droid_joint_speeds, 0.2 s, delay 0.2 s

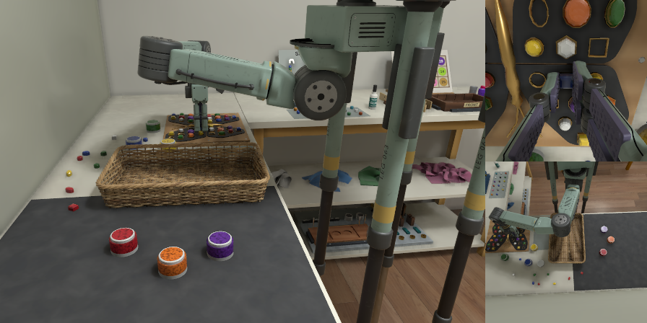R joints 14 100 94 102 81 85 70, 442 -459 35, 0 0 -100, 8 100 0, 14. Torso joints 610. Base. Camera 562 775 437, -19 -90 -40, -98 21 0

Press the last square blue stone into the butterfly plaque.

[-0.01, 0.00, 0.00, 0.01, 0.01, -0.01, -0.01, 0.79, 0.002, 0.000, 0.000, 0.00]
